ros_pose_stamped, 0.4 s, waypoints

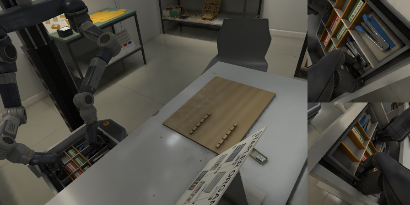R 499 -338 687, 34 -17 -92, 7 98 -16, 1, tips 16 38 124, 24 54 126, 6 55 125, -10 42 56, -22 41 51. L 531 -97 683, 31 42 -85, -14 91 40, 3, tips 15 -37 124, 24 -55 124, 7 -56 126, -10 -42 56, -22 -42 51. Base. Camera 1232 -329 1397, -61 50 -61, 72 68 -16
right_pose: {position: {x: 0.4987, y: -0.3380, z: 0.6870}, orientation: {x: 0.020, y: 0.981, z: -0.085, w: 0.175}}
right_gripper: {position: 0.0012}
right_thumb: {thumb_x: 0.0156, thumb_y: 0.0385, thumb_z: 0.1241}
right_index: {index_x: 0.0239, index_y: 0.0544, index_z: 0.1257}
right_middle: {middle_x: 0.0060, middle_y: 0.0549, middle_z: 0.1253}
right_ring: {ring_x: -0.0100, ring_y: 0.0424, ring_z: 0.0561}
right_little: {little_x: -0.0216, little_y: 0.0414, little_z: 0.0513}
left_pose: {position: {x: 0.5313, y: -0.0966, z: 0.6831}, orientation: {x: -0.033, y: 0.961, z: 0.214, w: 0.171}}
left_gripper: {position: 0.0033}
left_thumb: {thumb_x: 0.0152, thumb_y: -0.0375, thumb_z: 0.1243}
left_index: {index_x: 0.0235, index_y: -0.0551, index_z: 0.1245}
left_middle: {middle_x: 0.0067, middle_y: -0.0564, middle_z: 0.1256}
left_ring: {ring_x: -0.0104, ring_y: -0.0425, ring_z: 0.0560}
left_little: {little_x: -0.0219, little_y: -0.0417, little_z: 0.0512}
base: {forward: 0.0000, left: 0.0000, turn_left: 0.000}

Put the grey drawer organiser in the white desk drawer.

right_pose: {position: {x: 0.4977, y: -0.3366, z: 0.6856}, orientation: {x: 0.019, y: 0.981, z: -0.086, w: 0.176}}
right_gripper: {position: 0.0000}
right_thumb: {thumb_x: 0.0167, thumb_y: 0.0588, thumb_z: 0.1154}
right_index: {index_x: 0.0208, index_y: 0.0423, index_z: 0.1201}
right_middle: {middle_x: 0.0054, middle_y: 0.0461, middle_z: 0.1211}
right_ring: {ring_x: -0.0095, ring_y: 0.0411, ring_z: 0.0571}
right_little: {little_x: -0.0212, little_y: 0.0414, little_z: 0.0513}
left_pose: {position: {x: 0.5313, y: -0.0955, z: 0.6798}, orientation: {x: -0.034, y: 0.960, z: 0.217, w: 0.171}}
left_gripper: {position: 0.0000}
left_thumb: {thumb_x: 0.0164, thumb_y: -0.0563, thumb_z: 0.1172}
left_index: {index_x: 0.0210, index_y: -0.0453, index_z: 0.1209}
left_middle: {middle_x: 0.0055, middle_y: -0.0453, middle_z: 0.1203}
left_ring: {ring_x: -0.0106, ring_y: -0.0428, ring_z: 0.0556}
left_little: {little_x: -0.0212, little_y: -0.0408, little_z: 0.0520}
base: {forward: -0.0008, left: -0.0007, turn_left: 0.001}
